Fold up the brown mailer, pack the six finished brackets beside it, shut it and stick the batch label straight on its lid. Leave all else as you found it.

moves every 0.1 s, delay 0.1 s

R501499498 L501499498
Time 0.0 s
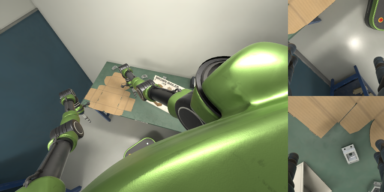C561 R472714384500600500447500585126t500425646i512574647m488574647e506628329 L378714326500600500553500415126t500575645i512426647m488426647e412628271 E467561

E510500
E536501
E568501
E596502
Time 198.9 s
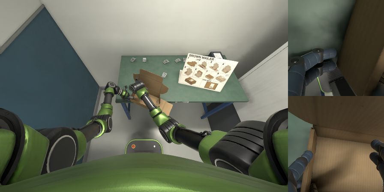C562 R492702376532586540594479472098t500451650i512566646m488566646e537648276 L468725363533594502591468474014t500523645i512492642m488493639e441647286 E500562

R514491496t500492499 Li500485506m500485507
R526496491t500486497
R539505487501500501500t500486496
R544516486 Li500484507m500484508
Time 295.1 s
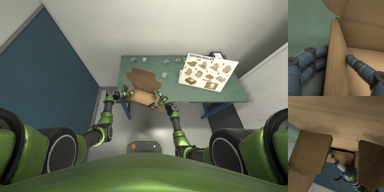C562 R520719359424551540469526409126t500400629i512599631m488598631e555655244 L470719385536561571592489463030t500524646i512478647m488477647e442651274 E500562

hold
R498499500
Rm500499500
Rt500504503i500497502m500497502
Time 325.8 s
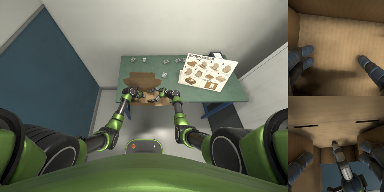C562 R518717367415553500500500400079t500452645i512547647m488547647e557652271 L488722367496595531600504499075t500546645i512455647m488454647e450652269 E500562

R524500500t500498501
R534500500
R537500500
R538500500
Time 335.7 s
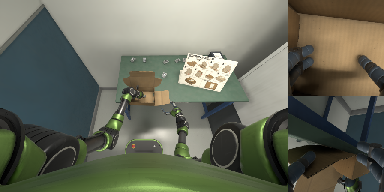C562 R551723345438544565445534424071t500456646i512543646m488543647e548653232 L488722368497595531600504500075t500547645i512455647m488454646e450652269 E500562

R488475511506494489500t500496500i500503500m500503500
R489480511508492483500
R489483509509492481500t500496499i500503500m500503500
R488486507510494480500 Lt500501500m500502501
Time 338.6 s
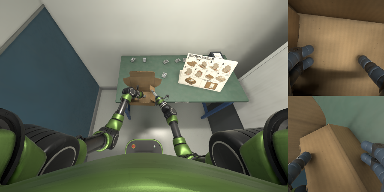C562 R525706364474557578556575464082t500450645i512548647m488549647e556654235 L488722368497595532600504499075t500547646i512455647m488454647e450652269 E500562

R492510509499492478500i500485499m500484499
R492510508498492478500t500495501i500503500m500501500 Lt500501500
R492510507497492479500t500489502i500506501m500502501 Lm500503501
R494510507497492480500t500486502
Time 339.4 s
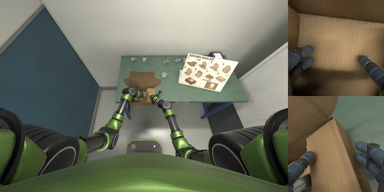C562 R522712368490568573589539476067t500456646i512539647m488541647e556655242 L488722368496595531600504499076t500547645i512455647m488454646e450652269 E500562

R500508503498494487500t500533491i500477495m500477496
R500507503498495488500t500521494i500484497m500479496
R500507503499495489500t500514496i500485497m500479496
R499507504499496489500t500503501i500491499m500486498
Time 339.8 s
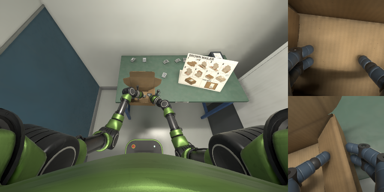C562 R522715369497571571595524481027t500482641i512523644m488530645e555655245 L488722368496595532600504500075t500547645i512455647m488454646e450653269 E500562

R499508504499495489500t500501501i500496500m500494500
R499508504498495490500t500499500i500502500m500503500
R499508504498494491500t500501499i500501500m500502500
R501507504498494491500
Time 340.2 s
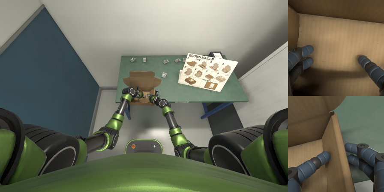C562 R523717370502572570598511486026t500482641i512523644m488527645e555655247 L488722368496595532600504500075t500547645i512455647m488454646e450652269 E500562

R502507503498494492500t500499503i500497501m500496501
R503506502498494492500t500509499i500488498m500487498
R502506502497495490500t500520492i500480494m500479494
R502506502495497488500t500523489i500480493m500480493
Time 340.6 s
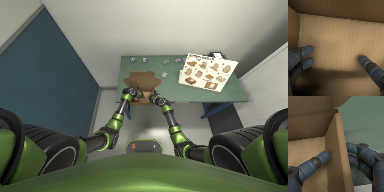C562 R524719370504573569600501493021t500484642i512521645m488522645e555655249 L488722368496595531600504500076t500547645i512455647m488454646e450652269 E500562

R501506502493498486500t500522489i500478493m500481494
R501507501492499485500i500478492m500483494
R503508501494499488500
R505509501498499495500i500477491m500484494 Lt500499501
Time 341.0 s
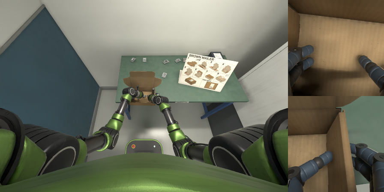C562 R524719371514576564599485495016t500487641i512521645m488519645e554655253 L489722368496595532600504500076t500548646i512455647m488455646e451652269 E500562

R507508500503499503500t500520491i500476491 Lm500502502
R508506500506498508500i500478492m500483493
R509504501508498510500 Lt500498500
R509502501508499511500 Lt500500499m500501501
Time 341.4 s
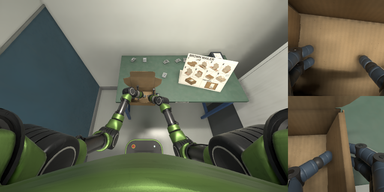C562 R525719371511573567599489496016t500486641i512519645m488518645e555655252 L489722368497595532600504500076t500548646i512455647m488456647e451652269 E500562

R508500501508499509500 Lt500497500i500503500m500503500
R507500502505500506500 Lt500492500i500506500m500505500
Rt500523488i500482493m500485494
Lt500493500i500502500m500503501
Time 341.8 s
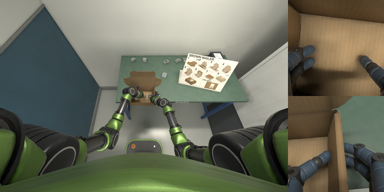C562 R526719370503569573600500497015t500485642i512517645m488517644e555655248 L489722368497595532600504499074t500548645i512458647m488457646e451652269 E500562

Li500499500m500501501
Lt500497500i500497500m500500501
Rt500523489i500482493m500485495 Lt500498500
Lt500499500m500500501
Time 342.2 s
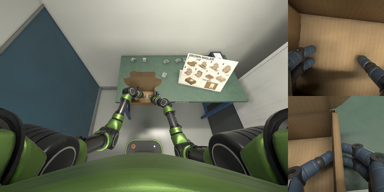C562 R527719370503569573600500496004t500492639i512513644m488513643e555655248 L489722368497595532600504499072t500545645i512458647m488456646e450652269 E500562

Rt500518492i500483493m500485495 Li500498500m500500501
hold
R500499500501499501500t500519490i500482492m500484494 Lt500500501m500499501
R499500500501498502500i500481492
R499500501501497503500 Li500499500
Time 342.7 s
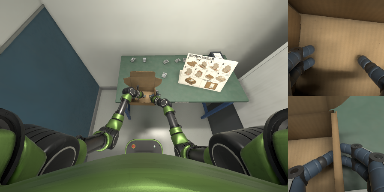C562 R527719370503568573600500496004t500492641i512513645m488513644e555655248 L489722368497595532600504499073t500546645i512456647m488456646e450652269 E500562

R499500501500497503500t500515493i500484494m500487495
Rt500514493
Rt500517491i500482492m500485494
Rt500520489i500480491m500483493
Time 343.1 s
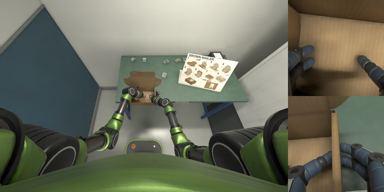C562 R526719370499568573600503499004t500492641i512513645m488513644e555655248 L488722368497595532600503499073t500546645i512456647m488456646e450652269 E500562

R499501501
R499503501m500482493
R499505501i500479490
R499507501
R499508501
R499510501
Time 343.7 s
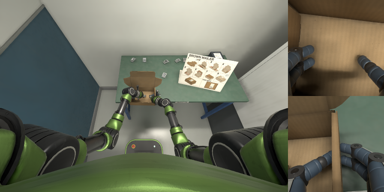C562 R527719371499568574600503499004t500493641i512513645m488513644e555655249 L489722368497595532600503499073t500546646i512455647m488456646e450652269 E500562

R498511501
hold
hold
R499510500
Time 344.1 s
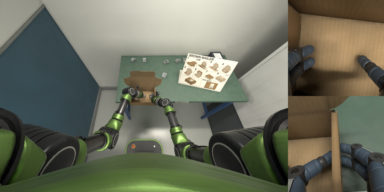C562 R527719371499567574600503499004t500493641i512513645m488513644e555655249 L489722369497595532600503499073t500546646i512455647m488456646e450652270 E500562

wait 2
R499508500
R499505500
R499503501
R498501501t500516492i500485494m500487495
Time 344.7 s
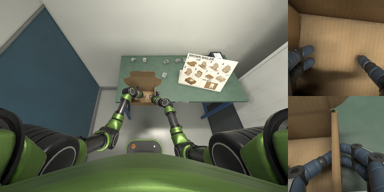C562 R527719371499567574600502499004t500493641i512513645m488513644e555655249 L489722368497595532600503499073t500546646i512455647m488456646e450652269 E500562

Rt500505497i500495498m500495498
R498501501t500499500i500501500m500501500
Rt500498500i500502500m500502500
Rt500497500i500502500m500503500
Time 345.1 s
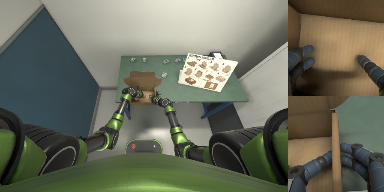C562 R526719370499568573600503499007t500491641i512515645m488515644e555655248 L488722368497595532600503499073t500546646i512455647m488456646e450652269 E500562

Rt500496500i500503500m500503500
Rt500488502i500508500m500509501
Rt500487503i500510501m500509502
Rt500489503i500507501m500506502
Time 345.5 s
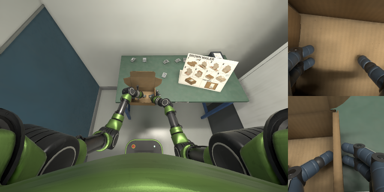C562 R526719370498568573600503500016t500486642i512519645m488519645e555655248 L489722368497595532600503499073t500546646i512455647m488456646e450652269 E500562

Rt500494502i500503501
Rt500497501
Rt500498501
hold
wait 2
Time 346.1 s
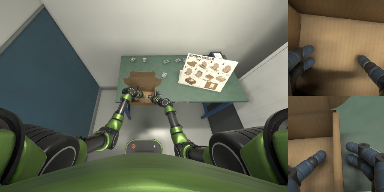C562 R526719370498568573600503500034t500474645i512525646m488525647e555655248 L489722368497595532600503499073t500546646i512455647m488456646e450652269 E500562

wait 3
R501499499500501499500t500502500i500499500m500498500 L498499497
Rt500508498i500494499m500494499 L498489497
R501498499499501498500t500502500i500499500m500499500 L499479496
R501498498499501498500t500510497i500492498m500492498 L500470496t500497500i500503500m500503500
R502498497499502498500t500501501i500498501m500498501 L500468494t500493499i500505500m500506500
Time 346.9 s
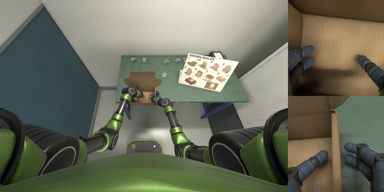C562 R527719370500568573600502499026t500479645i512522646m488522646e555655247 L488719366497595531600503499073t500546646i512455647m488455646e450653266 E500562

R502498497t500504499i500497499m500497499 L500468493t500498500i500503500m500503500
R501498498499501499500t500511496i500491497m500490497 L500469494t500496500i500503500m500503500
Rt500503501i500496500m500496500 L500470495500501501500t500486498i500511499m500511499
R500500500t500500502 L499475496504505504500t500496500i500503500m500503500
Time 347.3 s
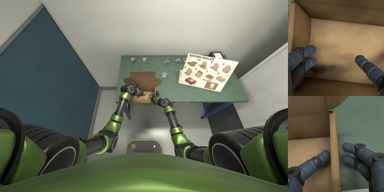C562 R527718369502569572600500497011t500487643i512516644m488515644e555655247 L488707365497595531600503499064t500541646i512459647m488460646e449653264 E500562

Rt500493503i500500502m500505502 L499481496508511507500t500502500i500499500m500499500
Ri500498501 L499486496511515510500i500496501
Rt500505498i500497499m500497499 L499487495513517511500i500498500m500497500
Rt500517493i500491496m500488496 L499487496513517511500
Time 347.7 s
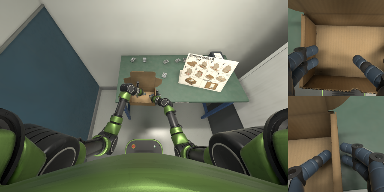C562 R527718369503570572600500497017t500482645i512515646m488517646e555655247 L488701364494592539599510490060t500539645i512462647m488462646e449654261 E500562

Rt500504500i500497500m500496500 L499487496513517511500
Rt500495502i500503501m500498501 L499488497513517512500
Rt500505499i500495499m500496499 L499488497513517512500
R500500503t500518490i500486494m500487494 L498488497513517512500
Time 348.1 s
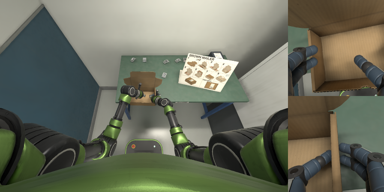C562 R527718370503570572600500497009t500487644i512513646m488513646e555655247 L488697363492584554593526473062t500540645i512461647m488461646e448654256 E500562

R500500508t500527484i500479490m500480490 L498487497513517511500
R500499517t500523486 L498488497513517511500
R500499524500499500500t500523487i500480490m500480490 L498488497513517511500
R500499530500498500500m500479490 L499488498512518512500
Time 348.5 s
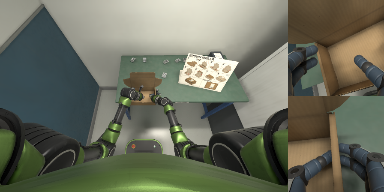C562 R528719372503570572600500497004t500491643i512511645m488511645e555655250 L487692363494573568581543460062t500540645i512461647m488461646e446655252 E500562

R500499534500497500500 L499488498511518512500
R500499535 L499488499510518513500
R500498533500498500500 L499489500510518513500
R500498527 L499488501510518513500
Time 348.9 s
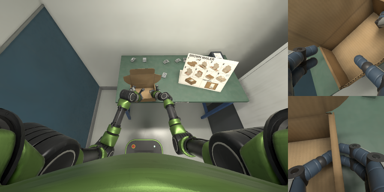C562 R528719383501570572600499500003t500491643i512511645m488511645e553654261 L487688363500563578564560452062t500540645i512461647m488461646e445655248 E500562

R500498520500499500500 L500488501509518513500
R500499511 L500488500509518513500
R500499505t500518491i500484493m500484493 L499488500509518513500
Rt500506497i500495498m500494498 L499489500509518513500
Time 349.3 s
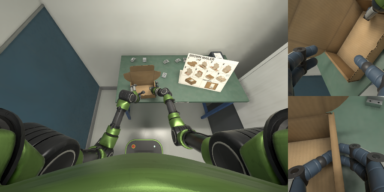C562 R528719391500570572600499501003t500491643i512511645m488511645e553652270 L487684363509554584543574448062t500540645i512461647m488461646e444655246 E500562

Rt500499500i500501500m500501500 L499489500509518513500
Rt500498500i500502500m500502500 L500489501509518513500
Rt500497500i500503500m500503500 L500488501509518513500
R500499499t500497500i500504500m500504500 L500488502509518514500
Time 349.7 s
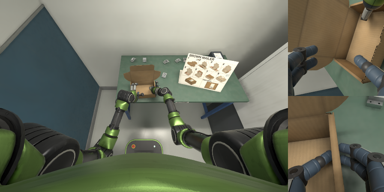C562 R528719392500570572600499501008t500488643i512512645m488513645e553652270 L487680364520547586519584449062t500540645i512461647m488461646e444655245 E500562

Rt500487501i500511500m500511500 L499488502508518514500
Rt500488502i500511501m500511501 L500488503507518514500
R500498498t500494502i500505501m500505501 L501489504505518514500
R501489493t500493501i500507501m500506501 L501489505505518515500
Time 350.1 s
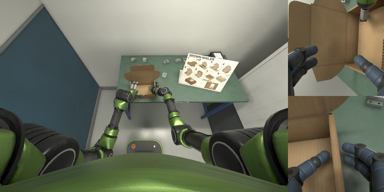C562 R528718392500570572600499501026t500478644i512521645m488521646e553652270 L487676365531543585495590457062t500540645i512461647m488461646e444655245 E500562

R501479487m500505501 L502489505504518515500
R502471482t500493500i500507500m500506500 L501489505504518516500
R502467480t500497500i500504500 L502489505504518515500
R502467480t500495500i500505500m500505500 L501489505505518515500
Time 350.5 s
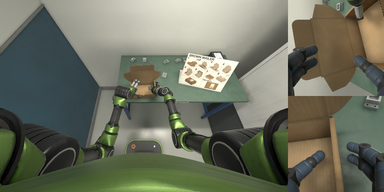C562 R528713388500570572600499501039t500471645i512527646m488527647e553653265 L488673367542545579470589465062t500540645i512461647m488461646e445655249 E500562

R503468479501500499500i500504500m500504500 L502489506505518515500
R507471472505500495500t500490500i500509500m500509500 L502489506505518516500
R511474462509501490500t500492500m500508500 L502489506504518516500
R515479451509502487500 L502488506503518516500
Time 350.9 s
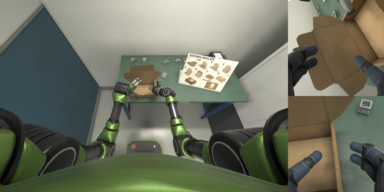C562 R529702381501569573600498501050t500466645i512533646m488533647e554654255 L489669369550549572448583479062t500540645i512461647m488461646e447655254 E500562

R517483445507502486500i500503500 L503489506502518515500
R518489442504503487500 L503489507501518516500
R518493441502503488500 L504490509500517516500
R518496441500504490500 L504490510500517517500
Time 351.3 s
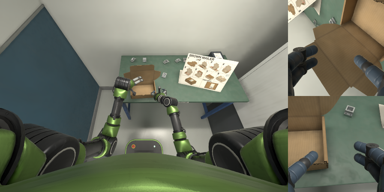C562 R535696364513561578598482498062t500460645i512538646m488539647e557654235 L490666371555556562431572495062t500540645i512461647m488461646e448654261 E500562

R519498441498504490500 L505489510500517517500
R520498442498504491500 L505489510499517517500
R520499442497504490500 L505489510499517517500
R521499442497504490500 L505490509499517517500
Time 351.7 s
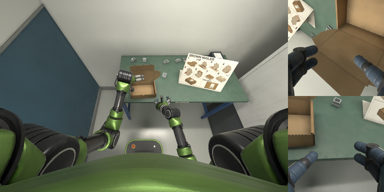C562 R541695344523560576595471494062t500460645i512539646m488539647e561649216 L491663375554567551419557511062t500540645i512461647m488461646e452652270 E500562

R521499442497504490500 L505490509500517517500
R522499442498503490500 L505490509499517517500
R523500443498502490500 L504490509499516516500
R524502443499499489500 L503493506499512511500
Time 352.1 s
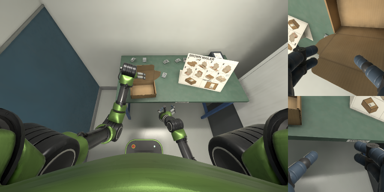C562 R548695324533560573591460492062t500460645i512539646m488539647e567641199 L493660378548578540413540528062t500540645i512461647m488461646e456649279 E500562

R525506444499497488500 L502496503500506506500
R524514447499493487500
R521522453499491487500
R514519468499493490500
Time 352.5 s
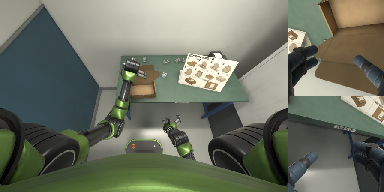C562 R556696305539556573585448495062t500460645i512539646m488539647e574629185 L494658380544583534412531537062t500540645i512461647m488461646e458647283 E500562

R507511484
hold
hold
hold
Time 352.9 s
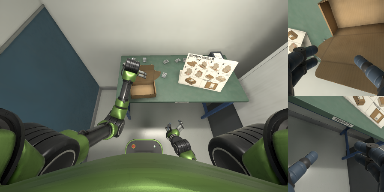C562 R560701298539553575580440501062t500460645i512539646m488539647e573625180 L494658380544583534412531537062t500540645i512461647m488461646e458647283 E500562

hold
hold
hold
R499499498 L499499498
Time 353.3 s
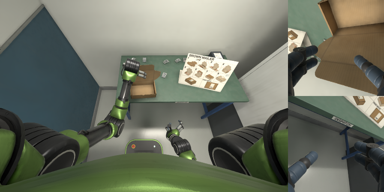C562 R560701298539553575580440501062t500460645i512539646m488539647e573625180 L494658380544583534412531537062t500540645i512461647m488461646e458647283 E500562

hold
hold
L499499499
hold
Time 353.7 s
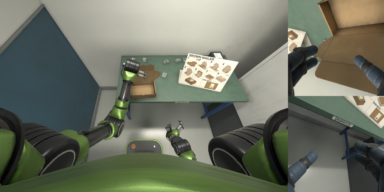C562 R560701297539553575580440501062t500460645i512539646m488539647e574625180 L494658380544583534412531537062t500540645i512461647m488461646e458647283 E500562

hold
R500497499 L499497499
R500491499e498491499 L499491499e500492500
R500482499e499483500 L500482499e500483500
R499473499e501475500 L500473499e500475500
R499468499e501472499 L500468499e501472502
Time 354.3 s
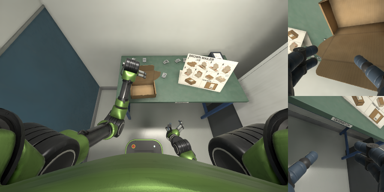C562 R560701297539553575580440501062t500460645i512539646m488539647e574625180 L494658380544583534412531537062t500540645i512461647m488461646e458647283 E500562

R499469499e500472499 L499469499e500473501
R499472499e500473500 L499472499e500474500
R499475499e500474500 L499475499e499474499
R499479499e499476502 L499479499e499475497
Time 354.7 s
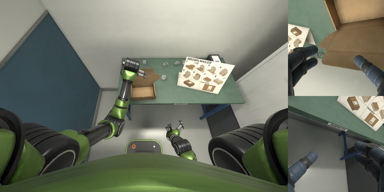C562 R560700297539554575580441501062t500460645i512539646m488539647e574624180 L494656380544583535412531537062t500540645i512461647m488461646e458647283 E500562

R500487499e499483502 Le499483497
L499494498
hold
L500498499
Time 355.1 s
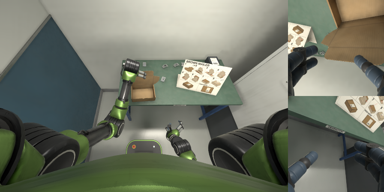C562 R560702297539554575580441501062t500460645i512539646m488539647e574625180 L494659380544583534412531536062t500540645i512461647m488461646e458647283 E500562

hold
hold
hold
B501499500
B506497499
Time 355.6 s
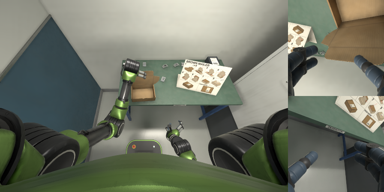C562 R560701297539553575580440501062t500460645i512539646m488539647e574625180 L494658380544583534412531537062t500540645i512461647m488461646e458647283 E500562

B514493498
R500500501 B522489497
B530485497
B537481496
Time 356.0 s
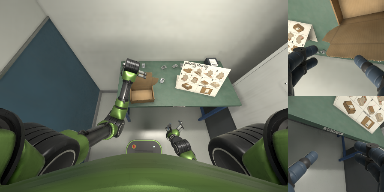C562 R560701298539553575580440501062t500460645i512539646m488539647e575625182 L494658380544583535412531537062t500540645i512461647m488461646e459647284 E500562

B543478495
B548475494
B553473494
B557471494
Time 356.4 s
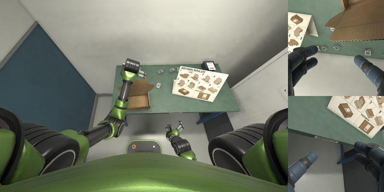C562 R560701297539553575580440501062t500460645i512539646m488539647e573625178 L494658380544583535412531537062t500540645i512461647m488461646e456647280 E500562

B560469493
B563468493
B564467493
B564467492
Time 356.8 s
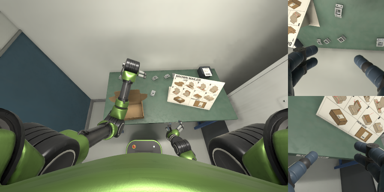C562 R560701297539553575580440501062t500460645i512539646m488539647e573625177 L494658380544583535412531537062t500540645i512461647m488461646e456647280 E500562

B563468492
B561469493
B558470494
B555472494
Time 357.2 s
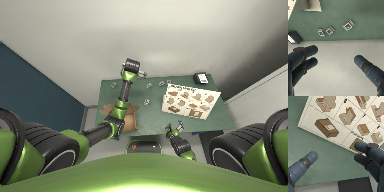C562 R560701297539554575580441501062t500460645i512539646m488539647e574625179 L494658379544583534412531536062t500540645i512461647m488461646e457647282 E500562

B550474494
B545477494
B539480495
B532484497
